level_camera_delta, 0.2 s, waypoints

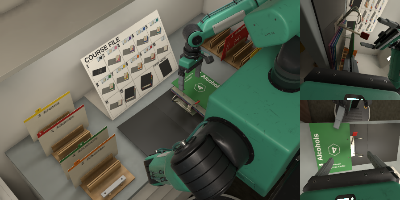R 163 1106 945, 0 97 -25, -62 -19 -76, 110. L 266 1180 885, -34 1 94, 1 -100 1, 2. Base. Camera 2086, 0 79 61, 100 0 0

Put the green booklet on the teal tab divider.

R500500500 L500502499498500498498 B500500500
